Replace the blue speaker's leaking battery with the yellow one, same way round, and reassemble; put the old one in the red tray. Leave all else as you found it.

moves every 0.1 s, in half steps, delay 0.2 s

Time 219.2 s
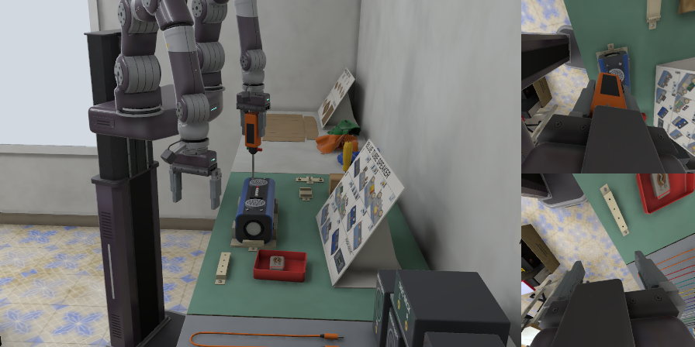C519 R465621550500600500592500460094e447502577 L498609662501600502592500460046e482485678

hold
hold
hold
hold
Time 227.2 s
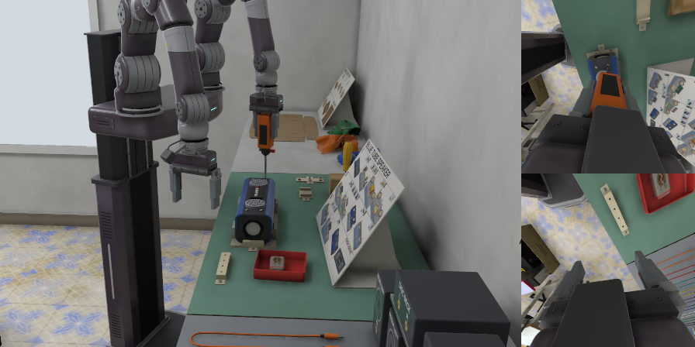C519 R464621550500600500592500460094e447502577 L508610661501600501592500462047e488487678

hold
hold
L499506503500500500500
L499502503500494500500
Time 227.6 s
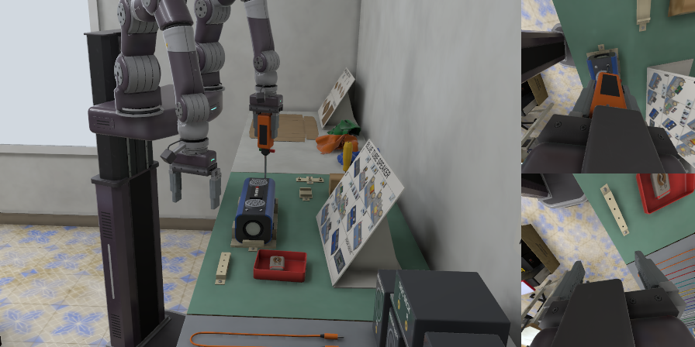C519 R464621550500600500592500460094e447502577 L508610661501600501593500462047e488487678

L499498503500490500500
L499494503500490500500
L499484503
L498470505
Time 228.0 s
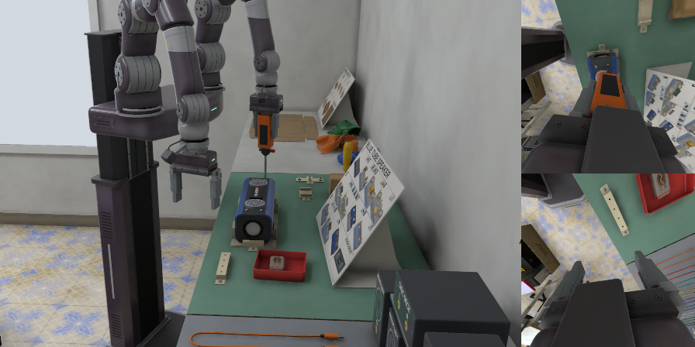C519 R465621550500600500592500460094e447502577 L508610661500600501594500467046e488487678

L502458508
L509454513500504500500
L531464527500526500500
L551480543500552500500
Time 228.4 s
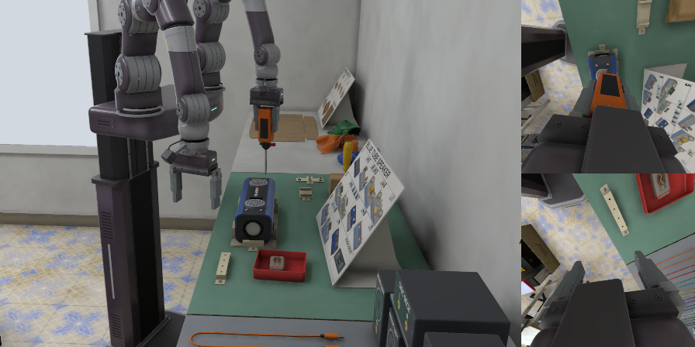C519 R465621550500600500592500460094e447502577 L509604661501600501595500468046e485484681

L567492555500566500500
L573496562500568500500
L575496566502570499500
L573496567502570499500
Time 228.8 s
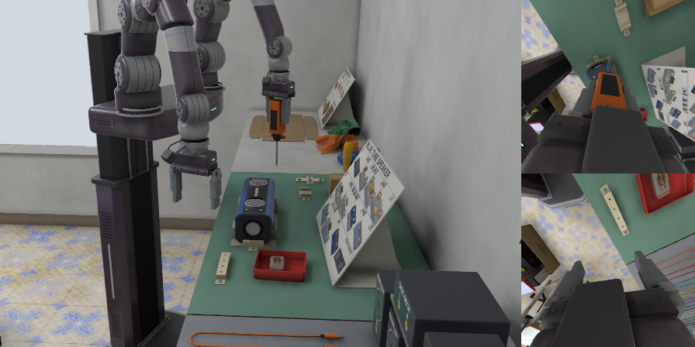C519 R465621550500600500592500460094e447502577 L520600670500600500577500436046e486483687

L574496564502570499500
L574498564500570500500
L572498561500568500500
L565498556502562499500
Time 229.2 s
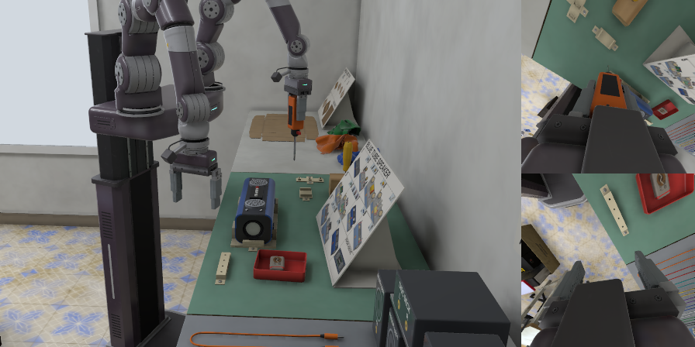C519 R465621550500600500592500460094e447502577 L534600681500600500543500410046e495485693

L549498544502548499500
L533498530502532499500
L515496515501516497500
hold
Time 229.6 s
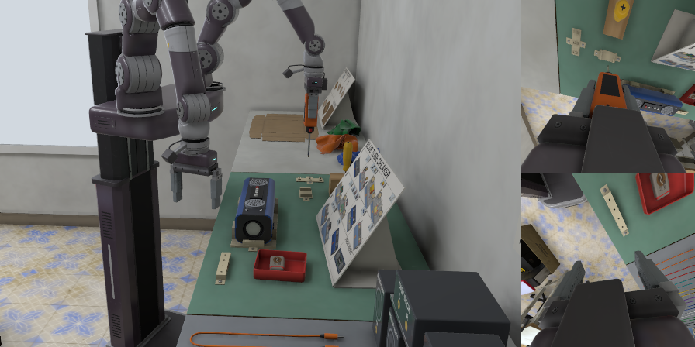C519 R465621550500600500592500460094e447502577 L548600693499600500498500400046e502489699

L498496501
hold
hold
hold
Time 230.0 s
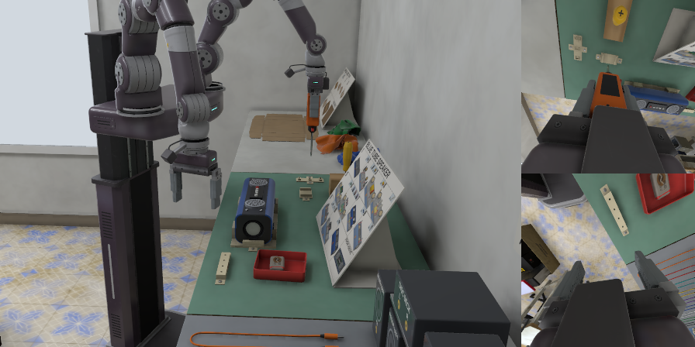C519 R465621550500600500592500460094e447502577 L549600694500600500494500400046e503489699

L498498501
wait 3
B504499500
B514498500
L502498499 B529495500
